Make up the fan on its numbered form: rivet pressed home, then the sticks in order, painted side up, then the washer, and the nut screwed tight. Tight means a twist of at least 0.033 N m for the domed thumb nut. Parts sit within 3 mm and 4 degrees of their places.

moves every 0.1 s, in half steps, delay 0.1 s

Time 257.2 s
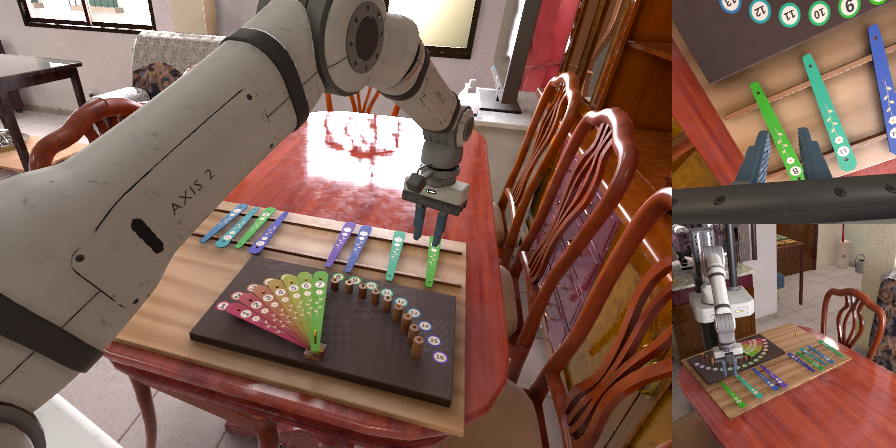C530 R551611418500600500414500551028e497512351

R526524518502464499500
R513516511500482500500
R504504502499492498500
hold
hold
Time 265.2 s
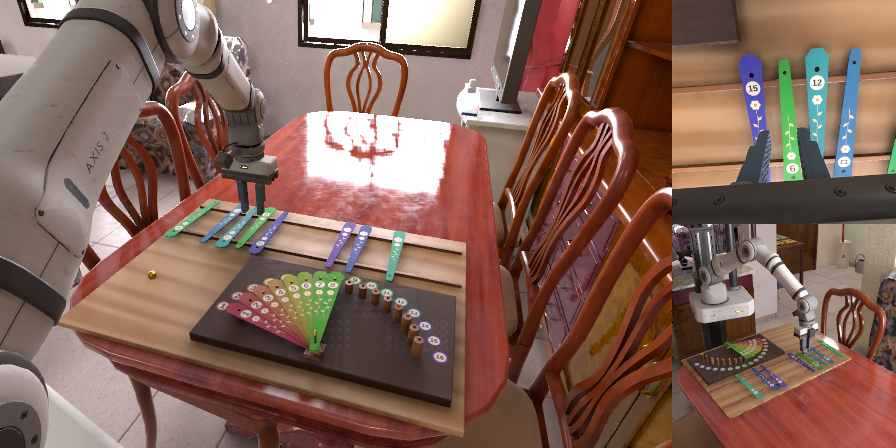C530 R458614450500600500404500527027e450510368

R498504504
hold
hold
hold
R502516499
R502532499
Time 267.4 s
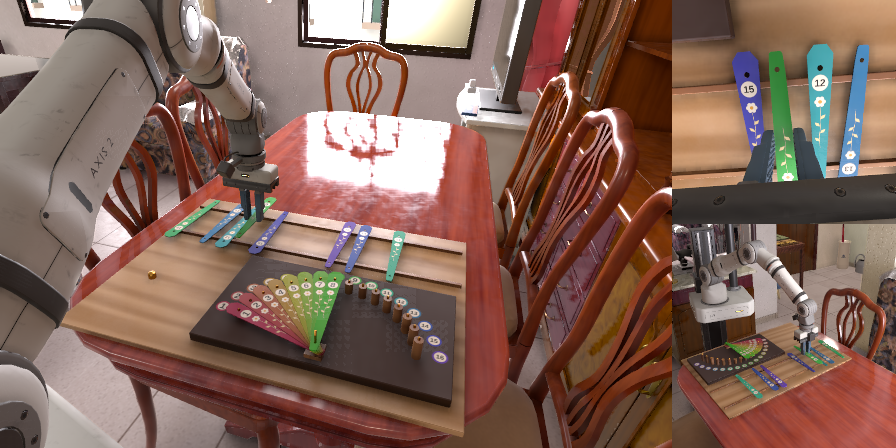C530 R459617448500600501404500527019e451511369

R554460408
R560482399497504500500
R562496395497504500500
R562500395499504498500
R562498395500504500500
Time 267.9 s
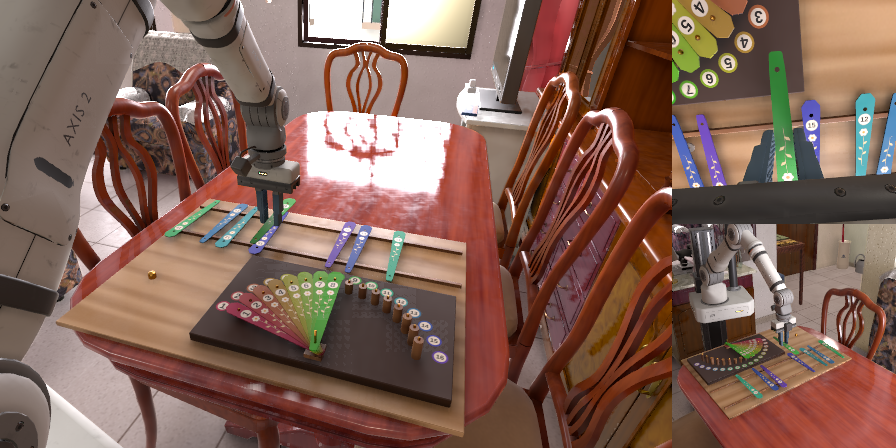C530 R473608424500600501405500531019e458491353

R562498395500504500500
R563500397497504500500
R563502397497504500500
R560504396
R560508399500504500500
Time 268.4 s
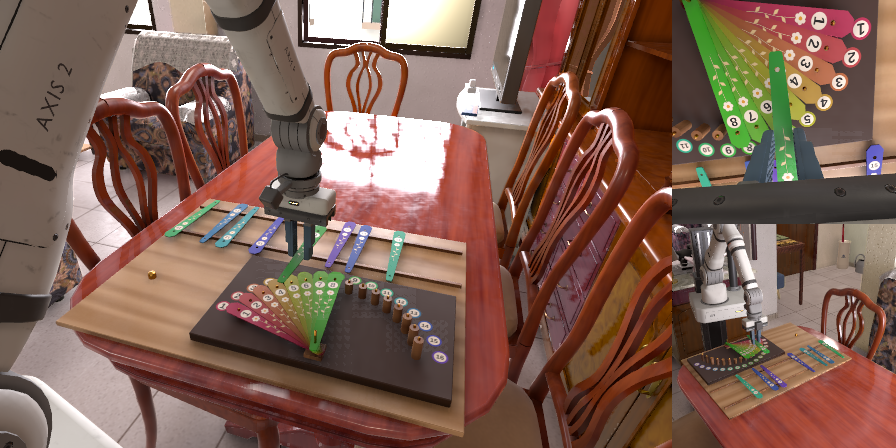C530 R492608393500600500406500534019e468478336

R552512412
R541514430499502498500
R526510458499502498500
R513506478
hold
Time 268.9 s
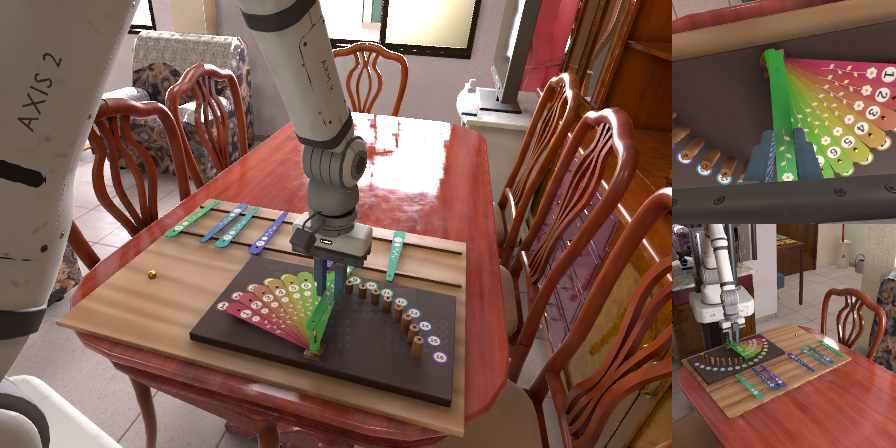C530 R502611375500600501407500536019e473476330

hold
R500500500
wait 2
R498502501
R498506501
R500512500
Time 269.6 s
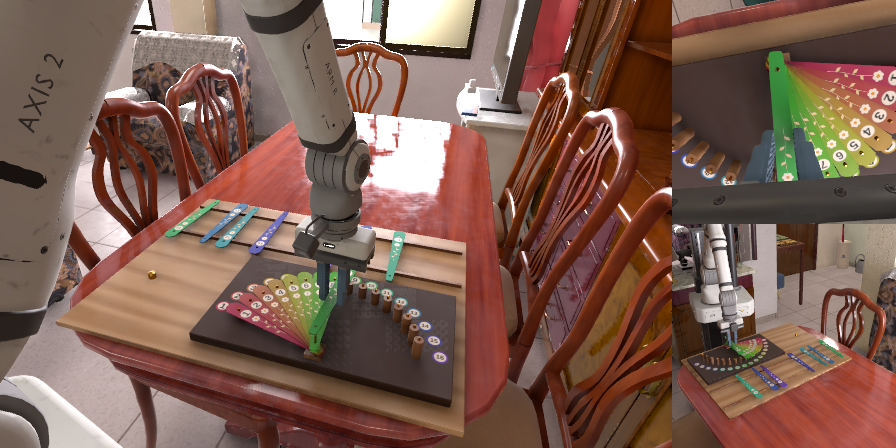C530 R503612374500600500407500537019e474477330

R500514500
R500516500
R500516500
R500518500
R499518498
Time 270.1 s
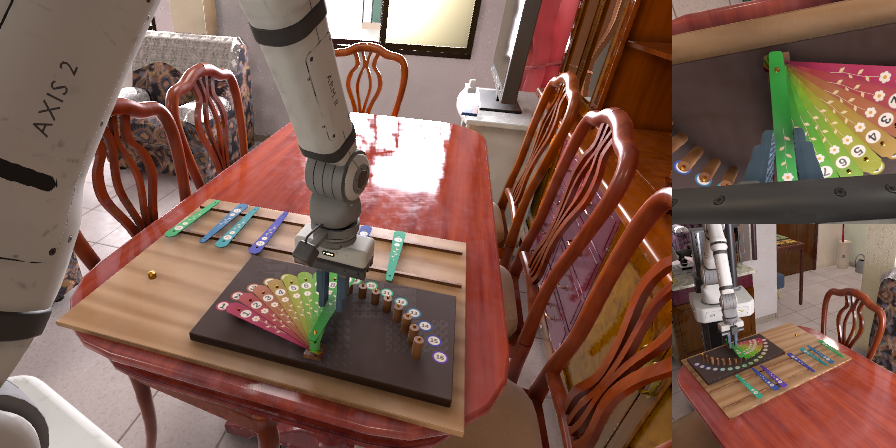C530 R503615374500600500407500537019e475478332

R499514498
R500510500
hold
hold
hold
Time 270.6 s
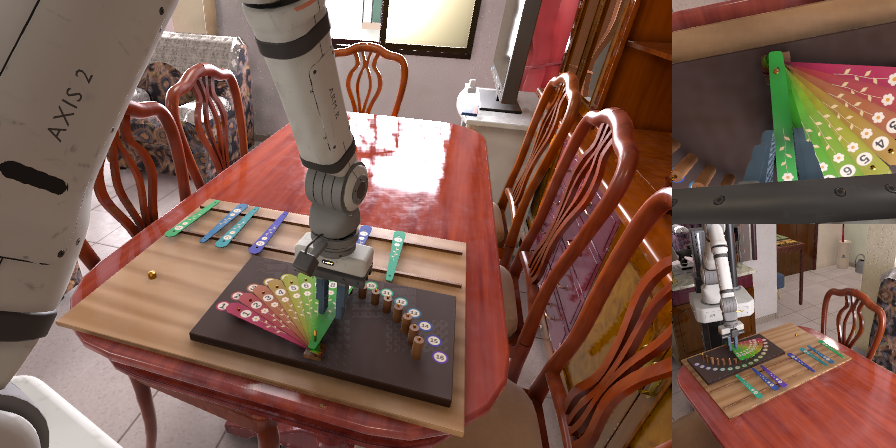C530 R503619374500600500407500537019e477480334

R500498500500500500510
R500500500500500500508
hold
hold
R500496500
R500486500
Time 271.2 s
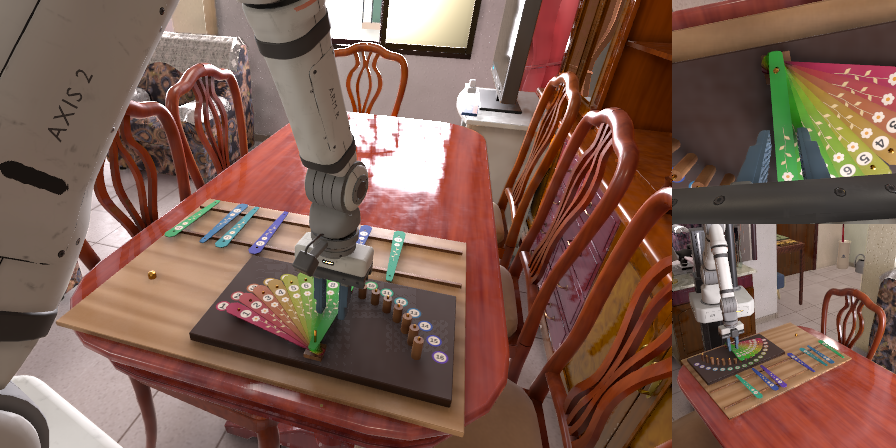C530 R503619374500600500407500537027e477480334

R495472504500496500500
R483458517500482500500
R469452535500466500500
R452466556500446500500
R438484571500430500500
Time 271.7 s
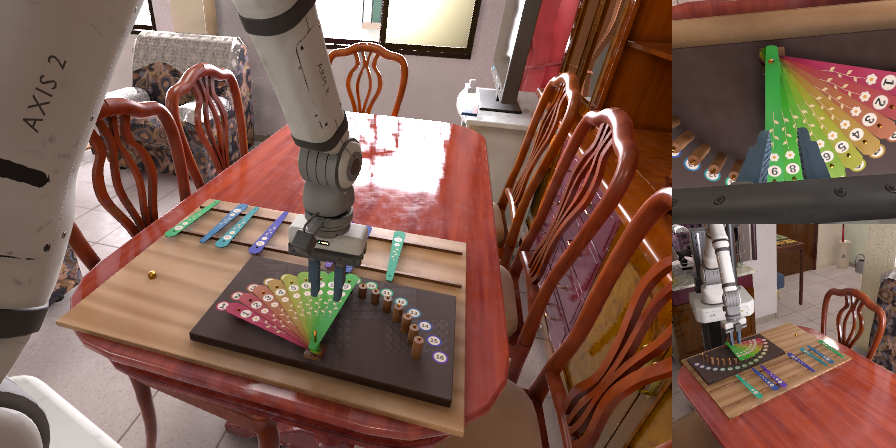C530 R499610378500600500403500524027e472477331

R429498579500422500500
R426500582500420500500
R424500583500420500500
R424500583501418502500
R426500582501418502500
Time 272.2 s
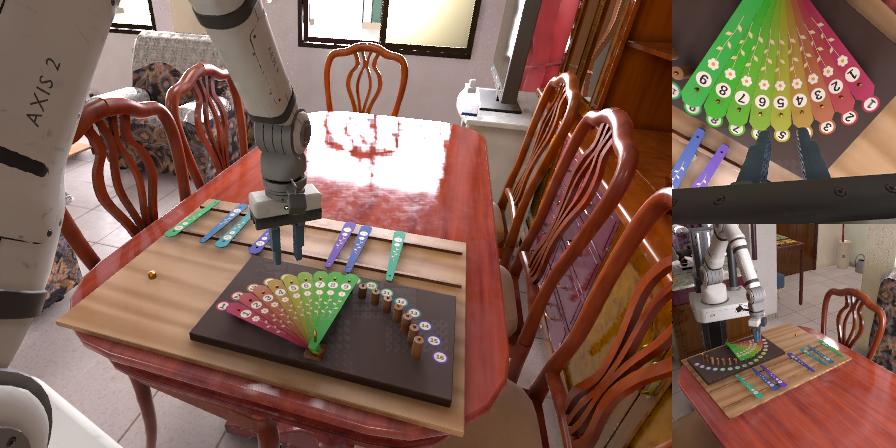C530 R479609401501600500414500448027e460482343

R427500583501420502500
R426500585500420500500
R424500583500418500500
R426500582501418502500
R426500582501418502500
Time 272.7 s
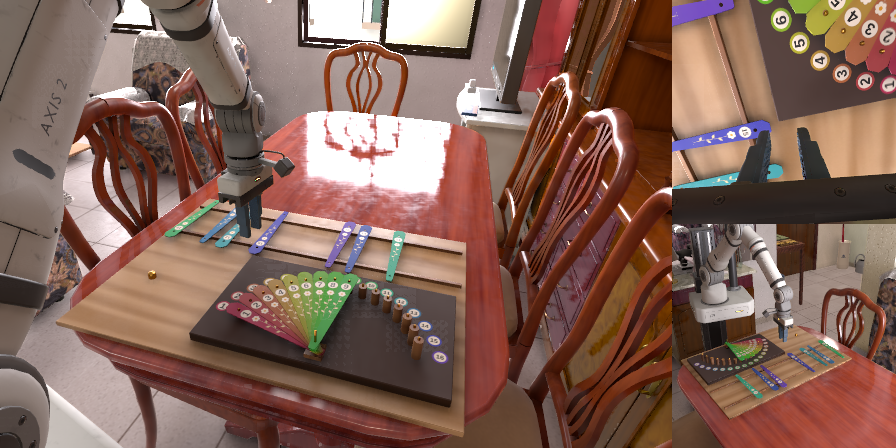C530 R459609424500600499475500403027e449491355

R427500583503418500500
R427500583503418500500
R426500582500420500500
R424502583500420500500
R424508583501418502500
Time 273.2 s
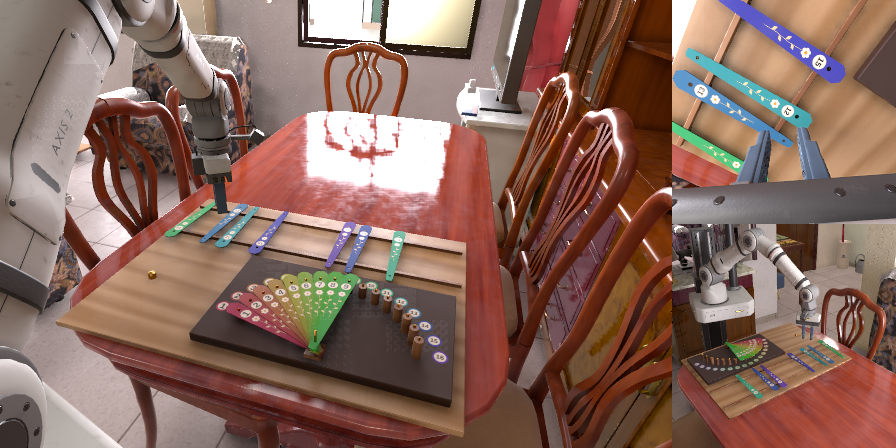C530 R439608446501600500548499412027e439507367

R429516579501420502500
R439524569501430502500
R450528557503444500500
R468522538503464500500
R484514519501482502500
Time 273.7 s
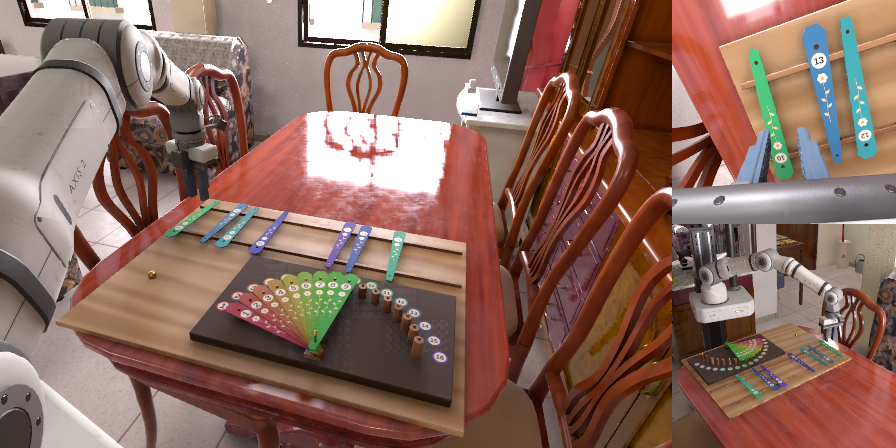C530 R424613464500600500589500455027e432528376

R495506506
R498502501
hold
hold
R500516500
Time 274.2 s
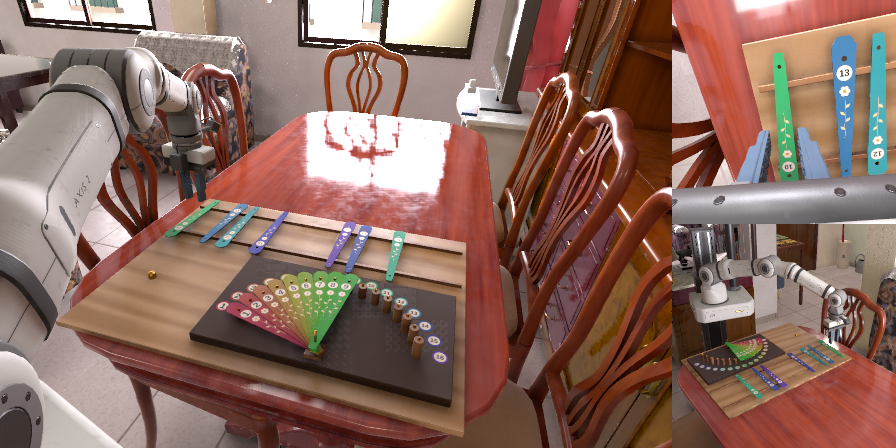C530 R421615466499600500593501462027e431533377

R500532500
R500542500
R500538500
R500530500
R500522500
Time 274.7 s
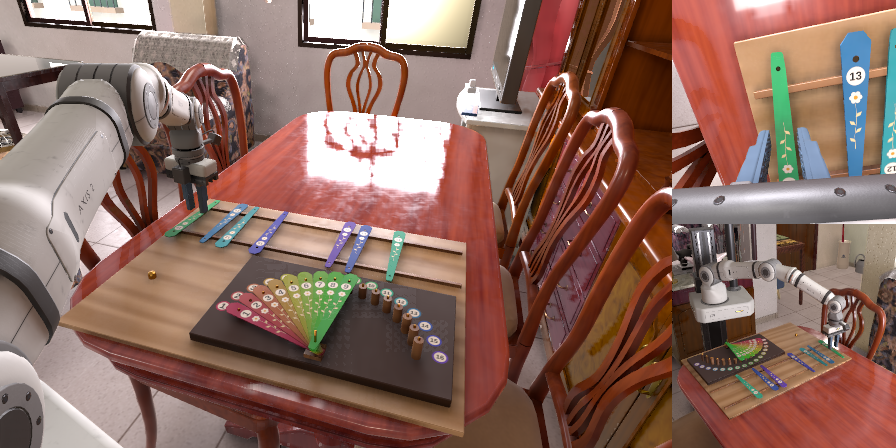C530 R421624467499600500593501462027e431538378

R502512499
R500506500502500499487
R500502500
hold
hold
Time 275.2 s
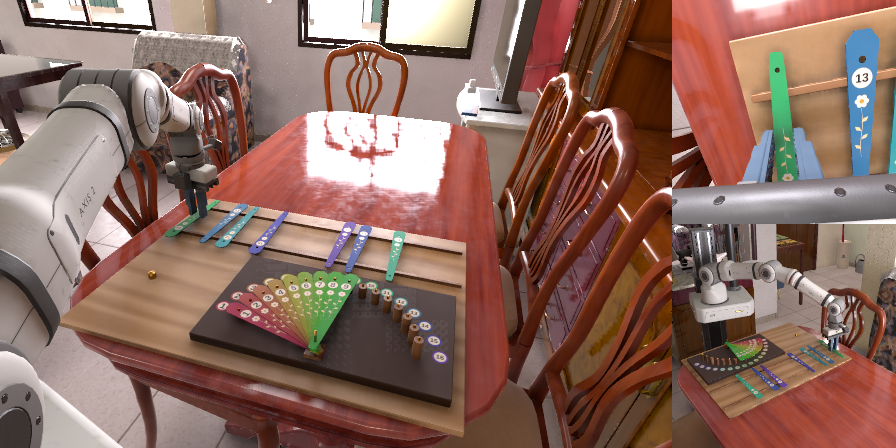C530 R421627467500600501593500462019e431539378

R500496500
R500486500
R502470499
R507446490500508500500
R519430479498520501500
R536428461498540501500
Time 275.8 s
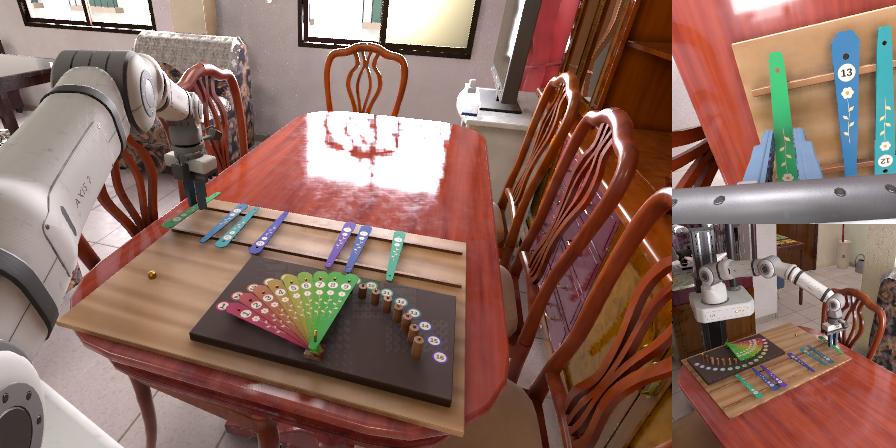C530 R423616464500600501590501456019e432529376

R552440442499558498500
R564462428499572498500
R569482422498578501500
R573496421498580501500
R572498419499580498500
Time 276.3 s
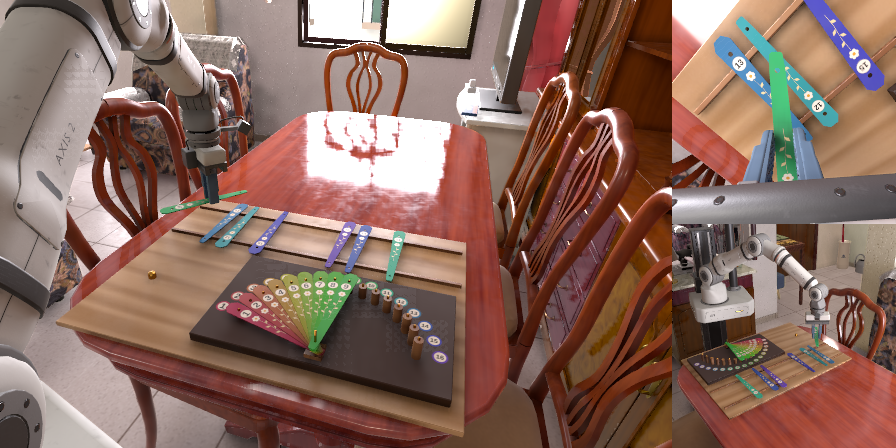C530 R438608448499600501551501414019e439507367

R572498419499582498500
R572500419500582500500
R572500419498582501500
R571500421498580501500
R572500422499580498500
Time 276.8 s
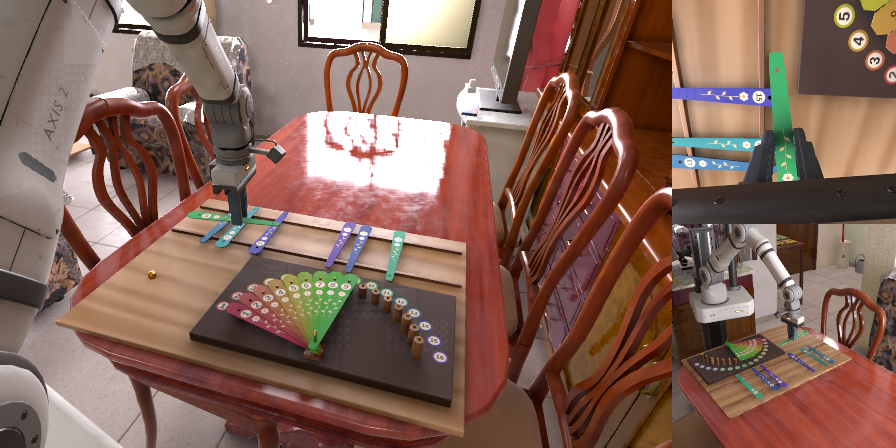C530 R459608424499600501470501405019e451489353

R573500421499582498500
R572498419498582501500
R571498421498580501500
R571500421499580498500
R571500421499580498500
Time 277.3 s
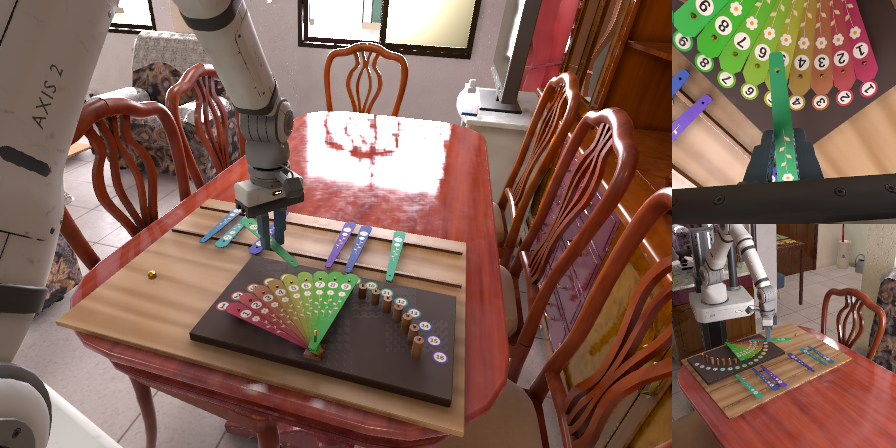C530 R477608405500600501416500445019e459482344

R572500419500582500500
R573500421498582501500
R572504422498580501500
R570508423499578498500
R560512433499568498500
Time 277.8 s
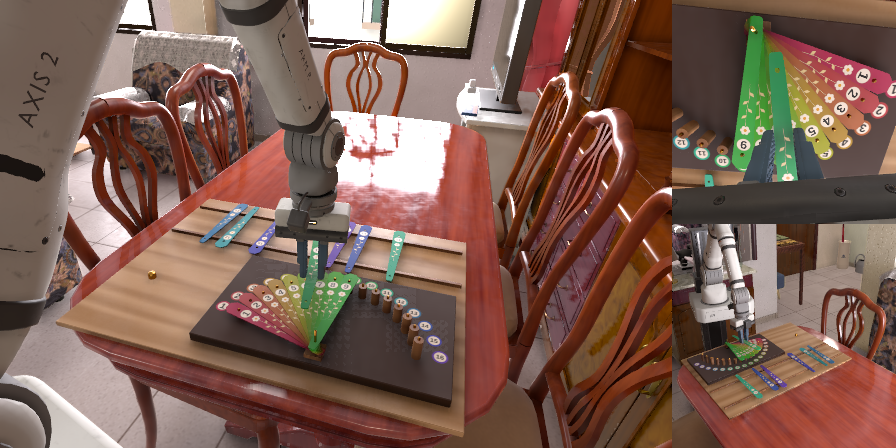C530 R496608383499600501402499518019e469477333

R547514446499554498500
R529512466500534500500
R515506484500518500500
R505502494
hold
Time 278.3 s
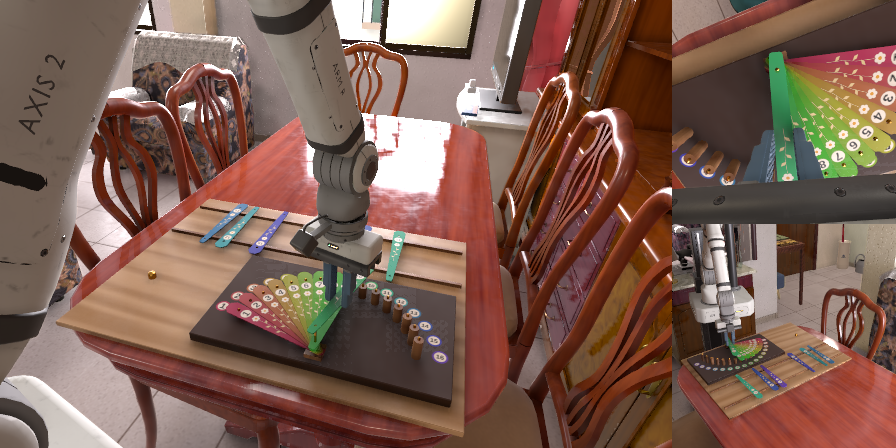C530 R505611373500600501415500552019e475476329

R500500500
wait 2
R500502500
R500506500
R500510500
R499514498
R499522498
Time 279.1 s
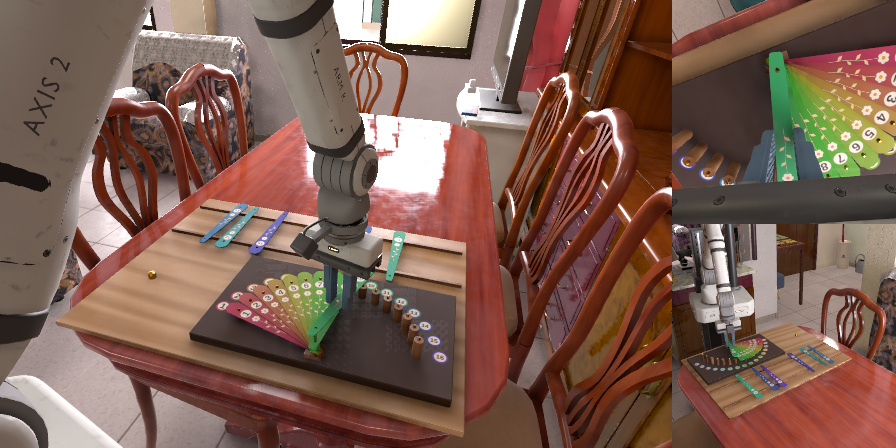C530 R505613373500600500415500552019e476477330

R500528500
R500522500
R500514500
hold
hold
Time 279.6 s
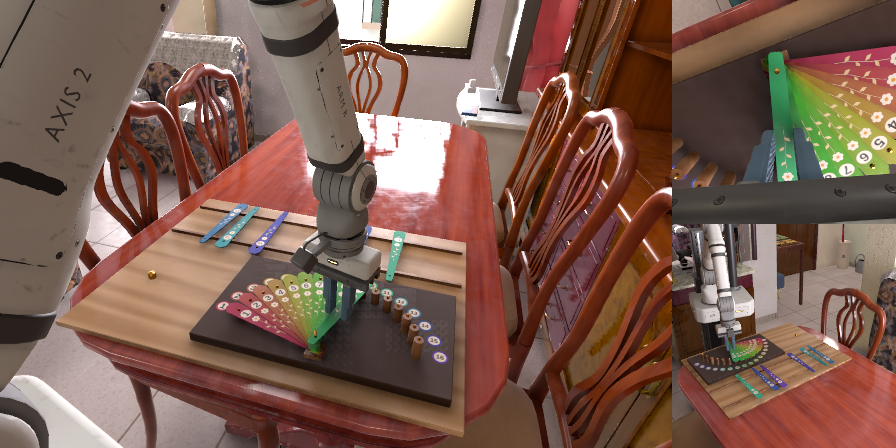C530 R505618372500600501415500552019e478480333

R500500500
hold
R500500500500500500510
R500500500500500500508
hold
hold
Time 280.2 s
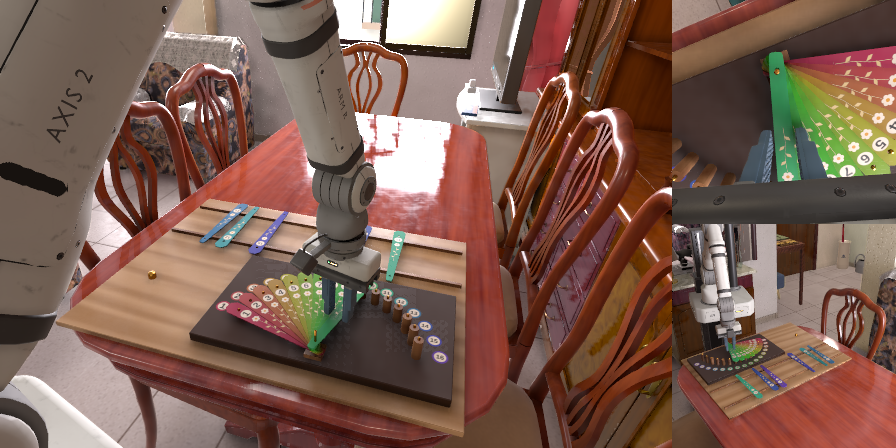C530 R505618372500600501415500552027e478480333

R500496500
R501484502
R503470508
R515458527500496500500
R530454550500492500500
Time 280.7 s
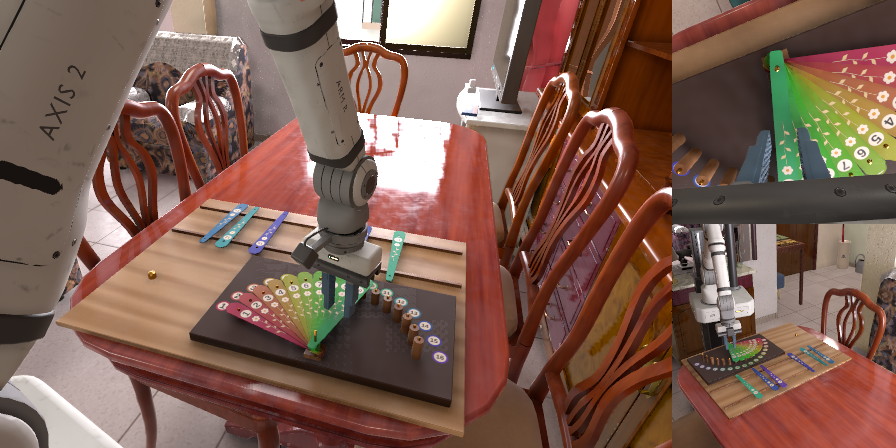C530 R506614374500600501414500552027e476478331

R545470578500488500500
R558490599500484500500
R565500611500484500500
R564502614500484500500
R564506614500482500500
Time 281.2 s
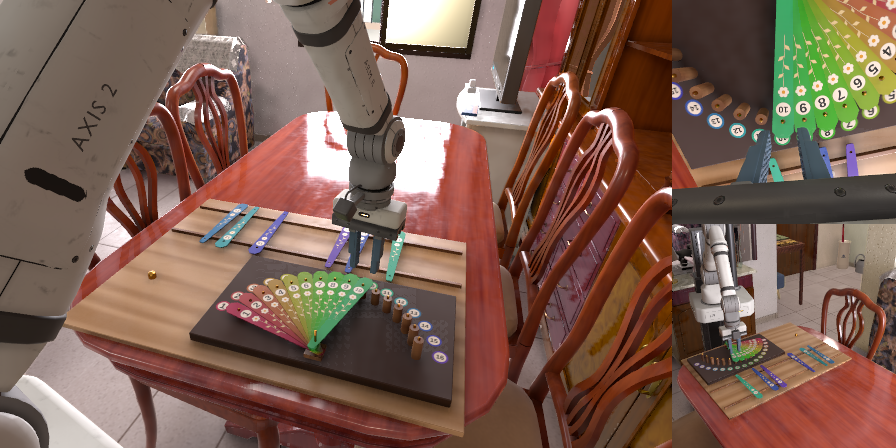C530 R520608398500600500409500540027e483490342

R565514611502482499500
R557526597502484499500
R547530580502488499500
R529526553502492499500
R515518527
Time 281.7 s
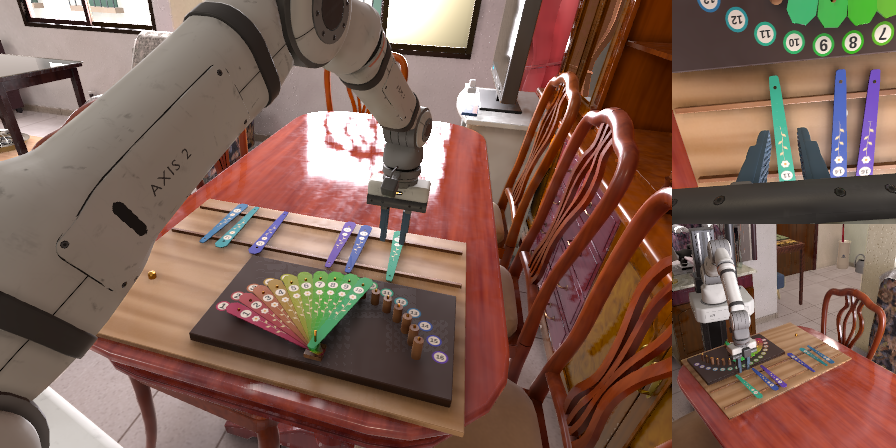C530 R535614424500600500404500527027e491512356

R504508509
hold
hold
hold
R502514499
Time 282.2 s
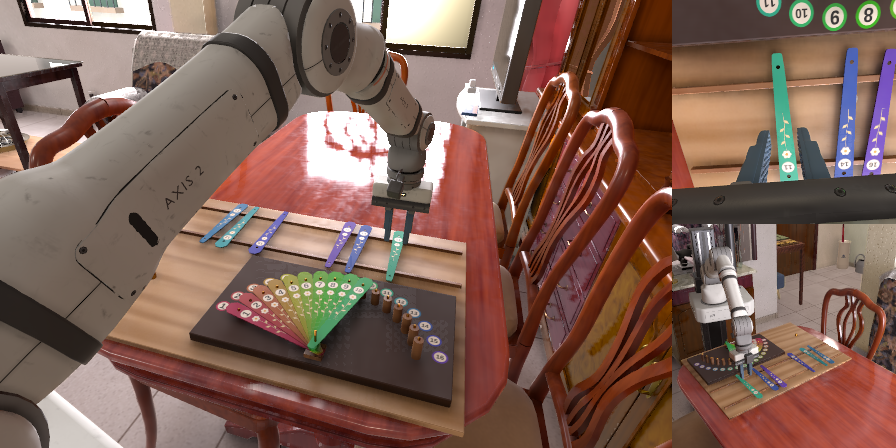C530 R536616426500600500404500527027e491514357

R502532499
R500542500
R500538500
R500530500
R500520500
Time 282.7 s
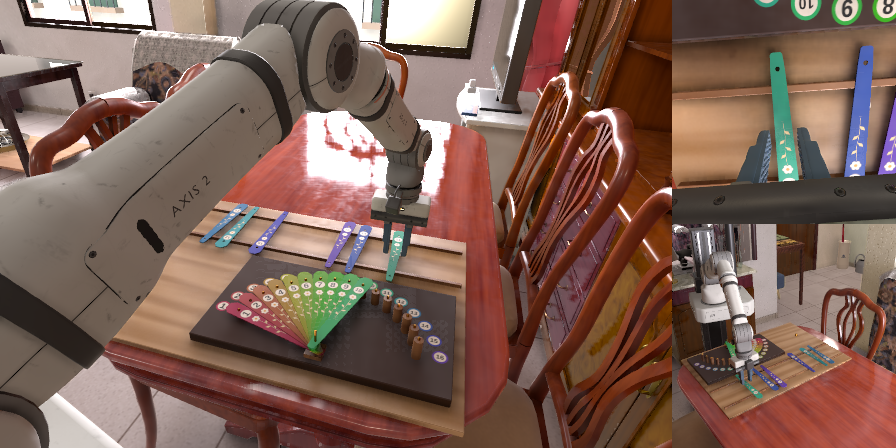C530 R536625426500600500404500527027e492519358

R500512500
R499508498500498500487
hold
R500500500500500500500
hold
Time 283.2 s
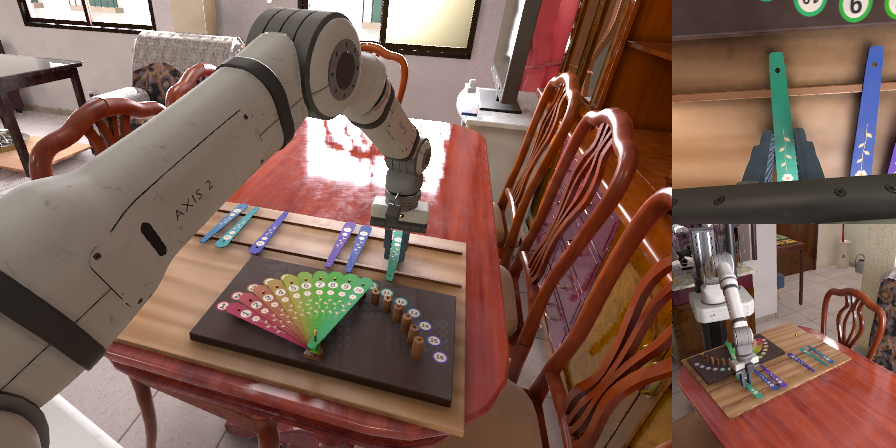C530 R536627426500600500403500526019e493520359

R500496500
R500486500
R499472498
R493450488500502500500
R485432473500506500500
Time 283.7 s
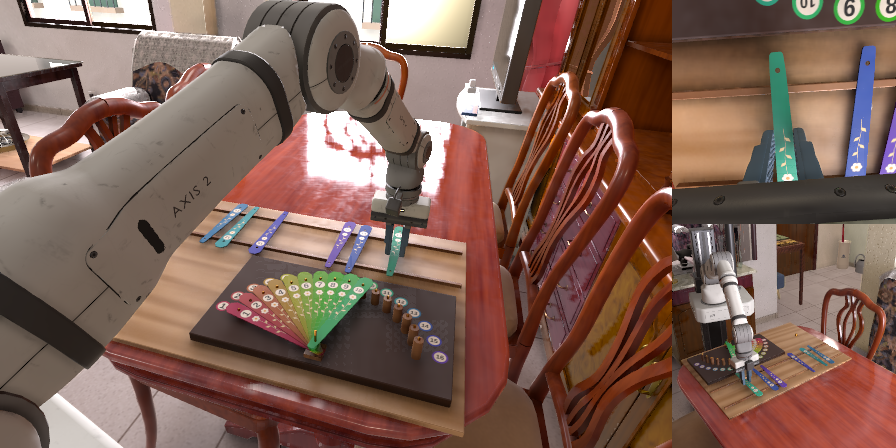C530 R536623425500600500403500526019e492519358

R475426449500512500500
R463438426498518501500
R452460408498522501500
R447482398500526500500
R445494392500526500500
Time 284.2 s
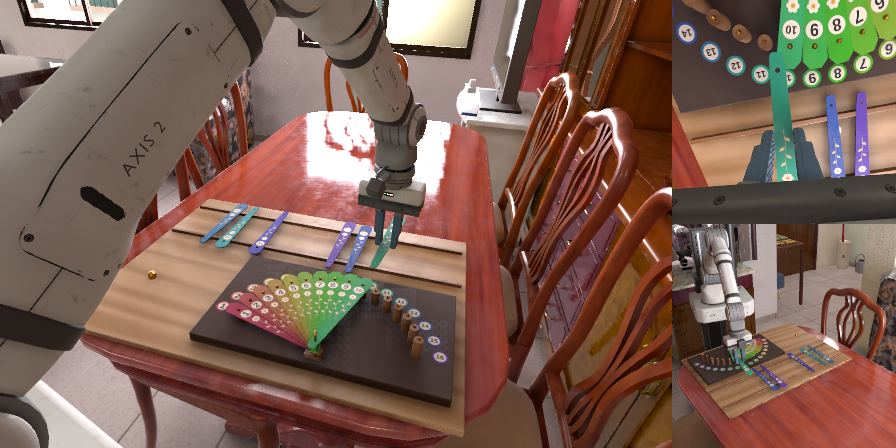C530 R527608407501600501409500540019e486497347

R445498392498526501500
R444504394498526501500
R447510398498524501500
R454512410498520501500
R465514429498518501500
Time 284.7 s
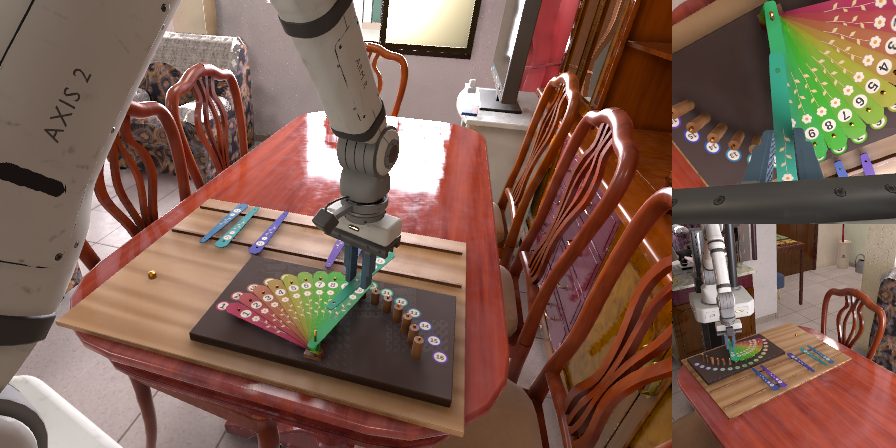C530 R512609379500600501420500561019e478480332

R478512457500512500500
R489508478
hold
R499500498498500501500
hold
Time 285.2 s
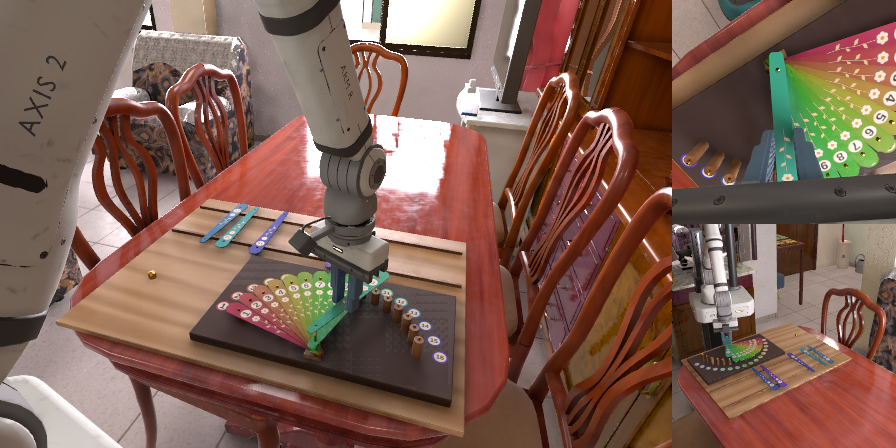C530 R508611371500600500425500566019e476476328

hold
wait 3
R500504500
R499508498
R499512498
R500514500
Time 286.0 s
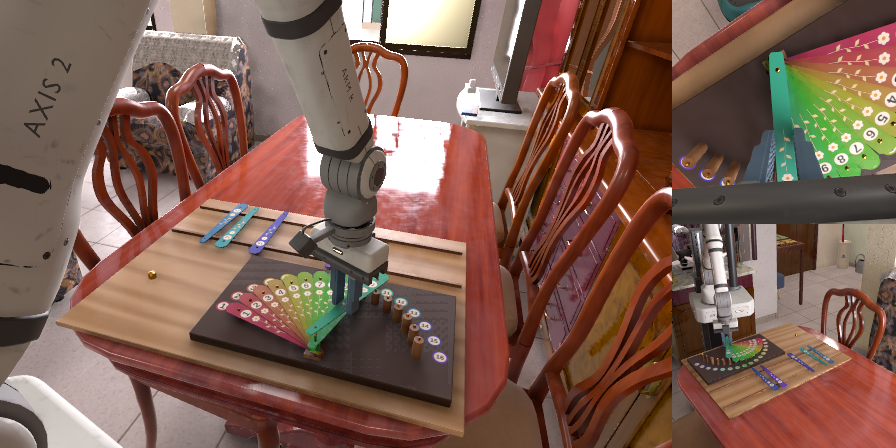C530 R508612371500600500425500566019e477477328

R500518500
R500522500
R500518500
R500512500
hold
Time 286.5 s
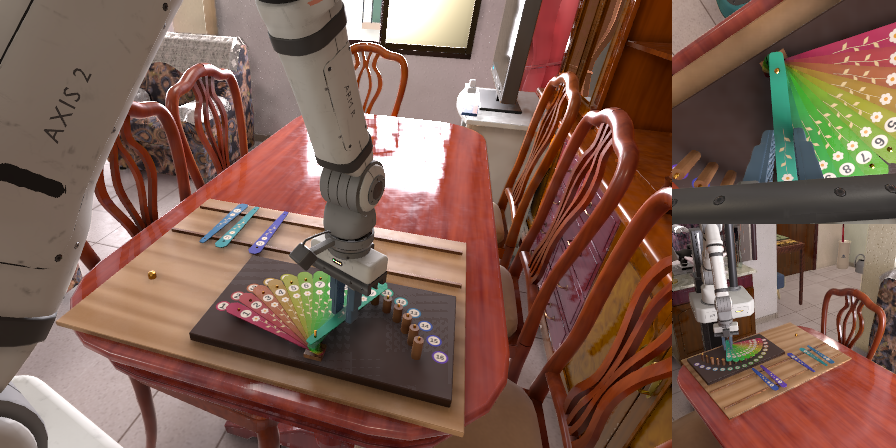C530 R508617371500600500425500566019e479480332

hold
hold
R500500500500500500510
R500500500500500500508
hold
hold
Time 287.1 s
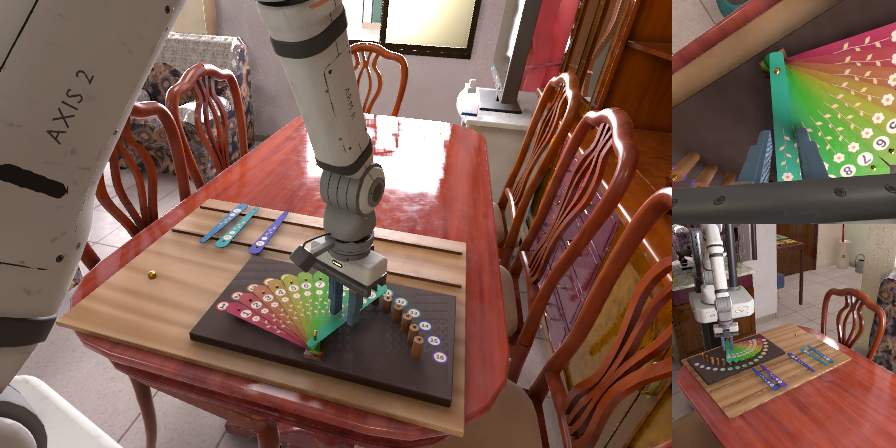C530 R508618371500600500425500566029e479480332

R500492500
R498478501
R488464514500498500504
R475456533500494500500
R457464559500490500500
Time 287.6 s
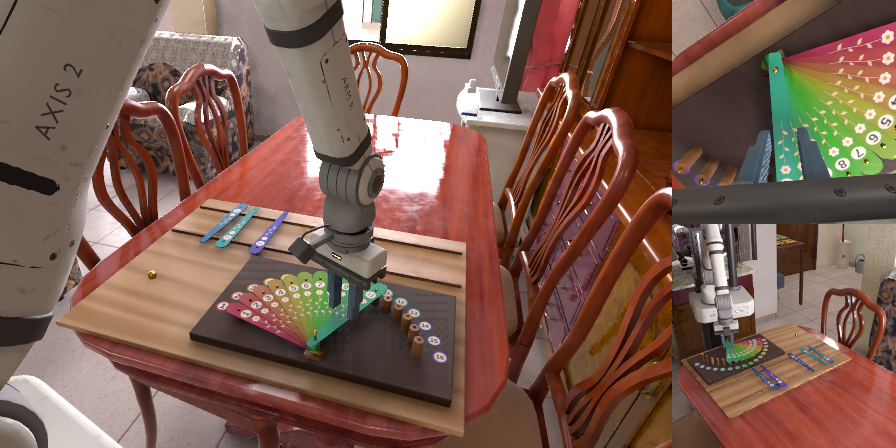C530 R507613372500600500425500566027e477478330

R441480581500488500500
R428496595500486500500
R423500601500484500500
R424500603500484500500
R424500603501484502500
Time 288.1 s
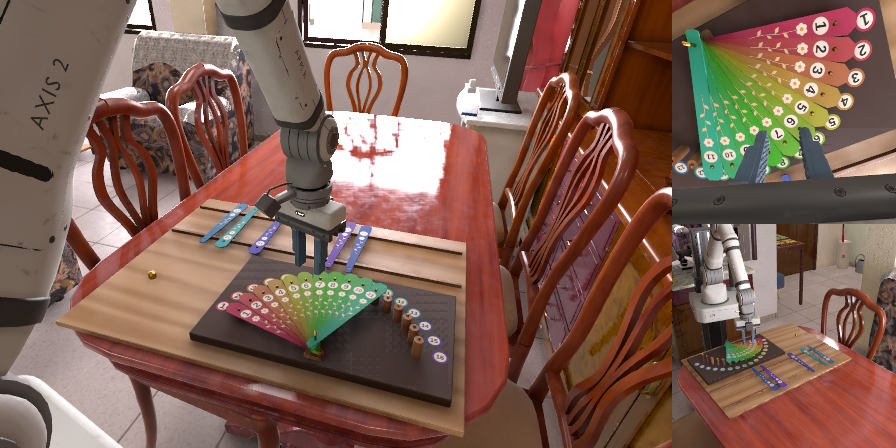C530 R491609394500600500417501556031e467480338

R424500603501484502500
R424500603501484502500
R424500603503484500500
R424500603503484500500
R424504603500484500500
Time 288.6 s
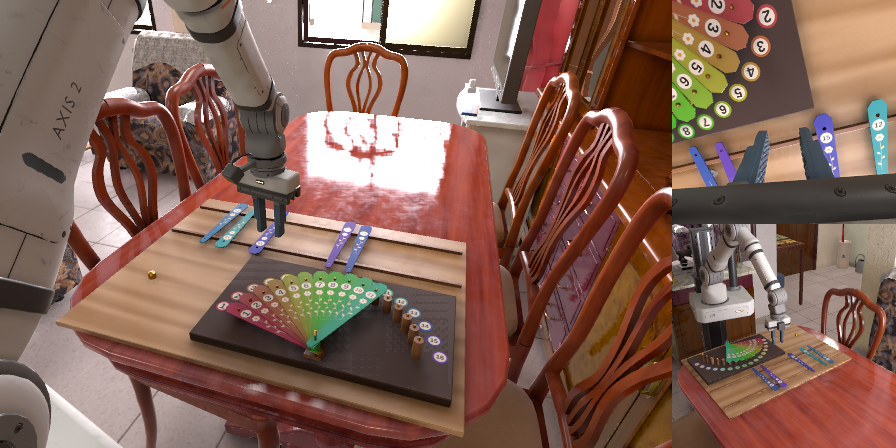C530 R471608422500600500410500543031e456490353

R423510604500484500500
R428520595501486502500
R441528581501488502500
R458528558503492500500
R475522533503494500500
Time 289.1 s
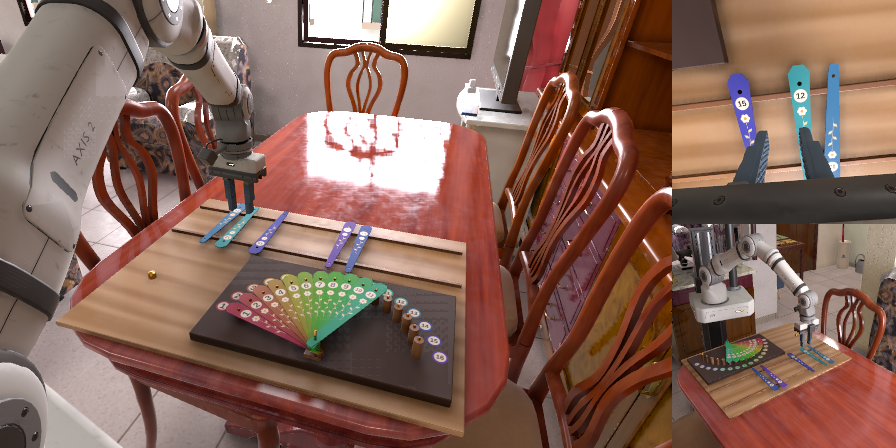C530 R451612448500600500405500531031e447508367

R488510514
R498504504
hold
hold
hold
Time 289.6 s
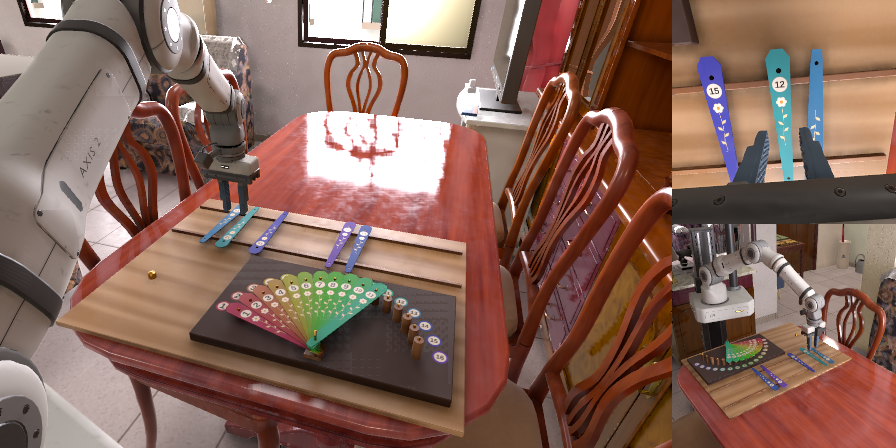C530 R448616452500600501404500528031e445513370

hold
R500516500
R500532500
R500540500
R500538500
